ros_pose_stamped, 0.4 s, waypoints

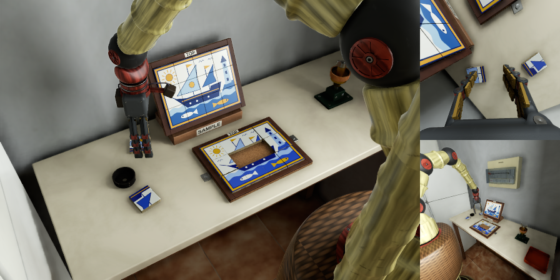R 615 251 888, 0 -1 -100, -92 40 0, 68. Camera -139 424 1663, 63 -30 -72, -43 -90 0
pose: {position: {x: 0.6154, y: 0.2515, z: 0.8878}, orientation: {x: 0.548, y: -0.836, z: 0.002, w: 0.004}}
gripper: {position: 0.0678}

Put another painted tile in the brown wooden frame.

pose: {position: {x: 0.6652, y: 0.2537, z: 0.8618}, orientation: {x: 0.584, y: -0.811, z: -0.001, w: 0.000}}
